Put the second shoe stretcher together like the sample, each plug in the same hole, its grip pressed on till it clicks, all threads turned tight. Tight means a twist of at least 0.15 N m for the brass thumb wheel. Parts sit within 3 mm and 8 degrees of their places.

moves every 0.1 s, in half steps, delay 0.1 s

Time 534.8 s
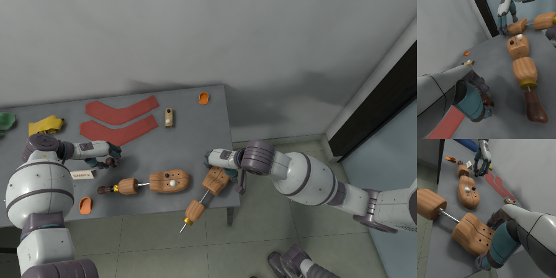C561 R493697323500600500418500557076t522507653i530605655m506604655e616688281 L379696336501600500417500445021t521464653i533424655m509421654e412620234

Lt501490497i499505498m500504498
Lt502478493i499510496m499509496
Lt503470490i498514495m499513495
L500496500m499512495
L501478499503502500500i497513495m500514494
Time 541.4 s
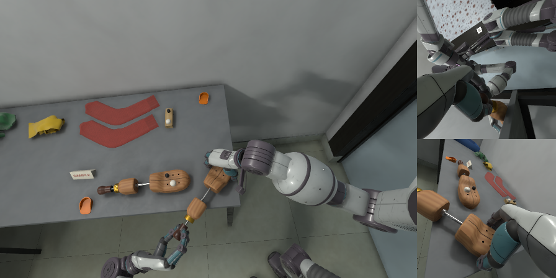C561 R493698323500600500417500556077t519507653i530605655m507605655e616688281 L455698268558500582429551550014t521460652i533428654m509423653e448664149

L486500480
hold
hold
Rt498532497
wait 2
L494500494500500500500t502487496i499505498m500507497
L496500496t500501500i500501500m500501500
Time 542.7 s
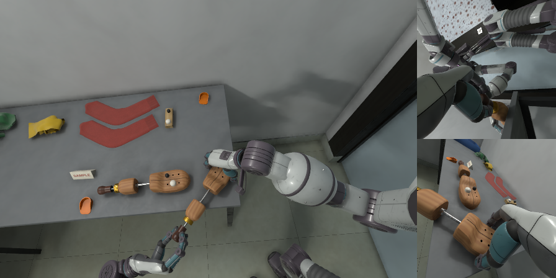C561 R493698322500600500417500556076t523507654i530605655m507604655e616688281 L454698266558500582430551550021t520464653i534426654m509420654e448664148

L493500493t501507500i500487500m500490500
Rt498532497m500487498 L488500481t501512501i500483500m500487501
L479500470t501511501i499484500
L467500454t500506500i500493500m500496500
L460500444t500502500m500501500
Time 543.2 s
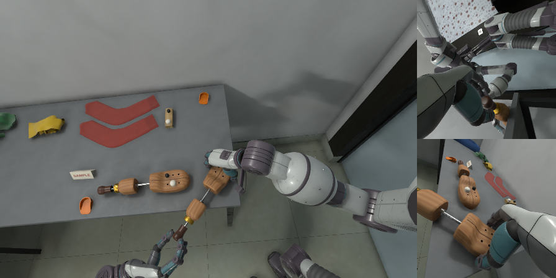C561 R493698323500600500417500556076t521507653i530605655m506604655e616688281 L449698260558500582429550550050t521476653i533406654m509407654e446661145

L463500447i500502501m500501500
L472500460
L485500479
hold
hold
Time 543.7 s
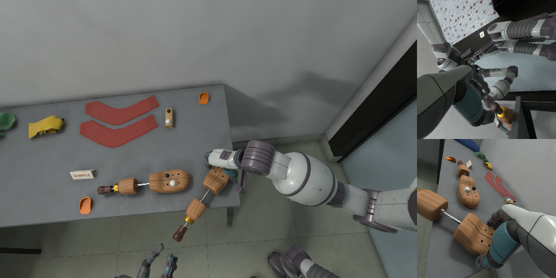C561 R493698323500600500417500556076t521507653i530605655m506604655e616688281 L443698251558500582430551550049t521477653i533408655m509408654e444657141

hold
Lt500501500i500498500m500501500
Lt500508502i498488502m499511496
Lt500522502i495475502m498527476
Lt500527500i492473500m499535453
Lt501527497i491479497m501525447
Lt500518497i493486496m501509466
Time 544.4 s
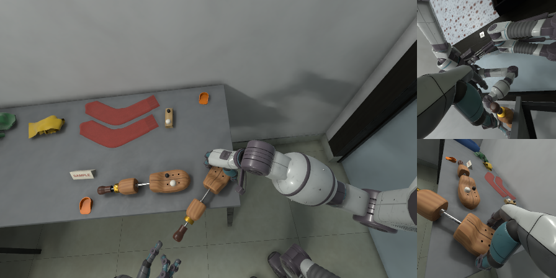C561 R493698323500600500417500556076t521507653i530605655m506604655e616688281 L443698251558500582430551550066t521496655i529384657m507436629e444657141

Rt501532497 Lm501501486
Lm500500495
hold
R500498508500498500500 L497498497t500495501i499504501
R497498523500492500500 L492492491497498500500t500492501i499507501
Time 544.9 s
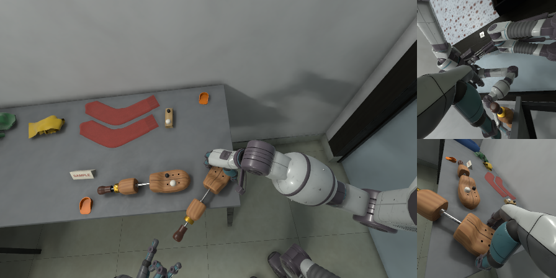C561 R493698323500600500417500556076t521507653i530605655m506604655e616688281 L443698251558500582430551550084t521513652i522372653m508445593e444657141

R495498541500486500500 L490476496493496501500t500489501i500510501
R493498559500482500500 L493456507487494501500t500489500i500509499
R493498571499478501500 L497442523483492503500t500489500i500506499
R492498575499476501500 L498436538480490503500t500489500i500506499
R493498576500476500500 L498438549477488502500t500490500i500507500
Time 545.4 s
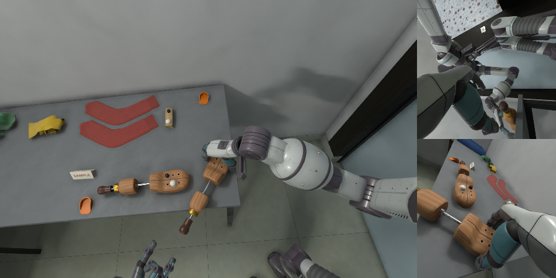C561 R491698334500600500411500545076t521507653i530605655m506604655e616685294 L441690252554507584427554543062t521498653i521387655m508445593e442652135

R492498575500476500500 L498446558477488502500t500490496i500510496
R490498576499478501500e495474564 L498456564477488502500t502489489i501511491
R492498575499478501500e492474561 L497462569477490502500t502489484i502510486
R492498575500476503500e491472559 L496468573479488501500t502493485i503509484
R493498576501476501500 L496474576479488501500t501494490i502509489
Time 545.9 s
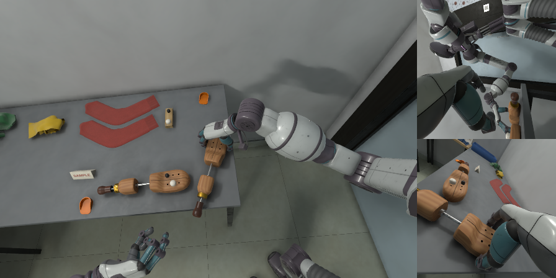C561 R489698355500600500403500524076t521507653i530605655m506604655e614677315 L440677269545528585422559522034t523479640i523404643m508445593e434645136

R490498576501476501500 L499478576477488502500t501493495i502509495
R492498575500476500500 L497482578479488504500t500490498i501510499
R492498575499476501500 L497484578479488504500t500491499i501505500
R493496573499478501500 L496486579477488502500t500494500i501505500
R493498565500480500500 L497488581477488502500t500499500i500502500
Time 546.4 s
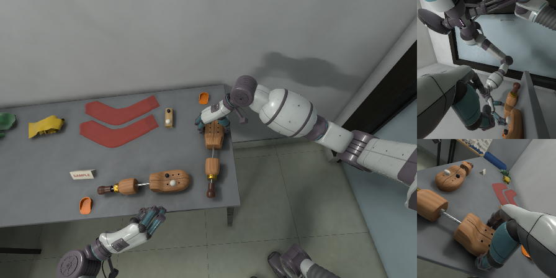C561 R486698374500600500400500502076t521507653i530605655m506604655e609669330 L439673289536545582420560502016t524467633i526417635m508445593e428644146

R494498551500484500500 L497492581477488502500i500502500
R495498532501490501500t501516500i500491500m500493499 L497494581479488504500t500499500
R500494514t501500500i500499500m500499500 L497494581479488504500t500501500i500502500
R500494503t500499500i500501500m500501500 L497494581477488502500t501496498i501505498m500500498
R500494500500500500500 L497496581477488502500t500498500i500500501m500500501
